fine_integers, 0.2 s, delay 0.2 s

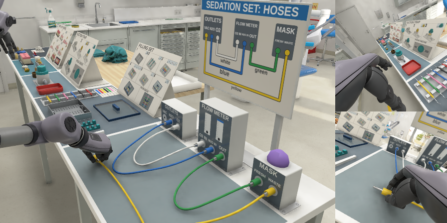R 248 -311 896, 21 21 -95, 84 -54 6, 10, tips 15 34 124, 22 60 125, 5 58 125, -12 41 57, -27 39 52. L 516 321 1141, 20 -10 -97, -66 -75 -6, 96, tips 15 12 123, 26 -105 124, 5 -106 125, -16 -106 122, -40 -102 103. Base. Camera -436 -866 1430, 84 37 -39, 40 -92 0
24784,-31086,89565,-26457,-14580,-4431,1025,1451,3392,12400,2162,6023,12525,500,5812,12471,-1160,4131,5721,-2738,3857,5241,51564,32056,114053,28903,-11114,3578,9600,1503,1197,12309,2592,-10542,12444,500,-10619,12530,-1612,-10637,12167,-3973,-10203,10318,0,0,0

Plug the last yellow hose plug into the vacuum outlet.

27264,-31959,94505,-27752,-11307,-4202,0,1752,5060,11903,2062,5025,12227,500,5113,12170,-1158,4210,5562,-2748,3998,5063,51583,32045,114064,28904,-11114,3584,9600,1500,1195,12310,2592,-10540,12445,500,-10616,12531,-1612,-10637,12167,-3972,-10201,10319,22,-12,3
